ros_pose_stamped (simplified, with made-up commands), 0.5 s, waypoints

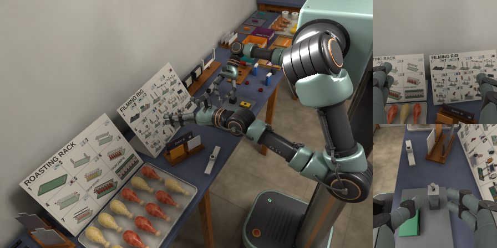R 482 -152 157, 7 70 -72, 100 -8 2, 36, tips 0 -27 145, 12 26 146, -12 26 147. L 452 239 383, 98 -7 -18, -10 -99 -11, 126, tips 0 75 145, 12 -74 147, -12 -74 147. Base. Camera 15 808 1000, 43 -58 -69, -85 -51 -11
right_pose: {position: {x: 0.4821, y: -0.1522, z: 0.1566}, orientation: {x: -0.678, y: -0.631, z: -0.282, w: 0.251}}
right_gripper: {position: 0.0357}
right_thumb: {thumb_x: 0.0000, thumb_y: -0.0270, thumb_z: 0.1452}
right_index: {index_x: 0.0115, index_y: 0.0257, index_z: 0.1463}
right_middle: {middle_x: -0.0115, middle_y: 0.0259, middle_z: 0.1466}
left_pose: {position: {x: 0.4522, y: 0.2388, z: 0.3833}, orientation: {x: -0.765, y: 0.072, z: -0.640, w: 0.012}}
left_gripper: {position: 0.1261}
left_thumb: {thumb_x: 0.0000, thumb_y: 0.0751, thumb_z: 0.1454}
left_index: {index_x: 0.0115, index_y: -0.0741, index_z: 0.1465}
left_middle: {middle_x: -0.0115, middle_y: -0.0741, middle_z: 0.1465}
base: {forward: 0.0000, left: 0.0000, turn_left: 0.000}

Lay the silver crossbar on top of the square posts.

right_pose: {position: {x: 0.4815, y: -0.1525, z: 0.1569}, orientation: {x: -0.678, y: -0.631, z: -0.282, w: 0.250}}
right_gripper: {position: 0.0355}
right_thumb: {thumb_x: 0.0000, thumb_y: -0.0271, thumb_z: 0.1452}
right_index: {index_x: 0.0115, index_y: 0.0258, index_z: 0.1462}
right_middle: {middle_x: -0.0115, middle_y: 0.0260, middle_z: 0.1465}
left_pose: {position: {x: 0.4513, y: 0.2390, z: 0.3837}, orientation: {x: -0.765, y: 0.072, z: -0.640, w: 0.011}}
base: {forward: 0.0488, left: -0.0658, turn_left: 0.000}
